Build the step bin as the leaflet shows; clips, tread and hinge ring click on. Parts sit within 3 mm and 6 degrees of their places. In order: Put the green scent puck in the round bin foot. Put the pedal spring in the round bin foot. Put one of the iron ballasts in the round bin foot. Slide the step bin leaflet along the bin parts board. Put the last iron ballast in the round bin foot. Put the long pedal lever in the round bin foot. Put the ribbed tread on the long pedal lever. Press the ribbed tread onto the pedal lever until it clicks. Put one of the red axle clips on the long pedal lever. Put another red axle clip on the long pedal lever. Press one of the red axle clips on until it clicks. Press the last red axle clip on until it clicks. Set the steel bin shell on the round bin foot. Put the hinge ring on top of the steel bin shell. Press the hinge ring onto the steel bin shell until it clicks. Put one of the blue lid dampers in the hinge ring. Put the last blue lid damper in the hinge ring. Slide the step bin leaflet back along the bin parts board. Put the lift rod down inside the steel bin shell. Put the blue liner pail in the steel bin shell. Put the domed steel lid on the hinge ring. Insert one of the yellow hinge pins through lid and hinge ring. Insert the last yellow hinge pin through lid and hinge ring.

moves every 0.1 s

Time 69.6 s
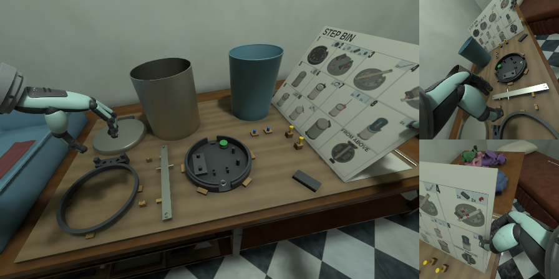C543 R597556308452567557586549514006t513529604i518547605m504547605e624521210 L442545303500600500429500429041t513488604i518433606m504434605e369526245

Rt500504500i500495500m500495500
Rt499504500m500499500
Rt500501499i500498499m500499499
Rt500505498i500496498m500498498
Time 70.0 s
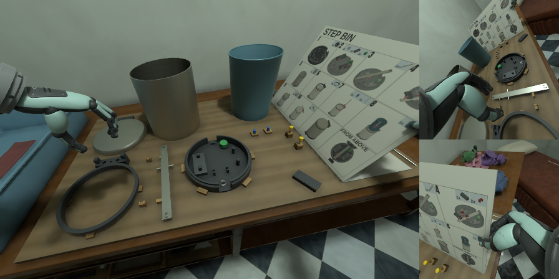C543 R597556308452567557586549515001t513531605i518544606m503545606e624521210 L442545303500600500429500429041t513488604i518433606m504434605e369526245

Rt501509496i499494497m500496498
Rt501511496i499493497
hold
R500498498
R501498491
R503498482
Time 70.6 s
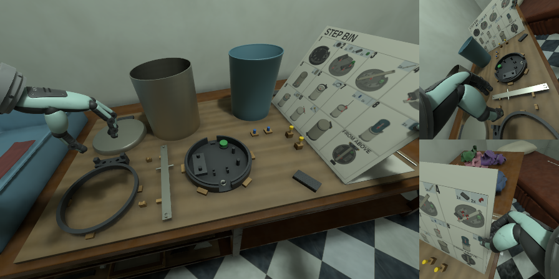C543 R597556306452567557586549514000t513532604i517543605m503544605e624521208 L442545303500600500429500429041t513488604i518433606m504434605e369525245

R503498478
R503498478
R504498478
R504499479
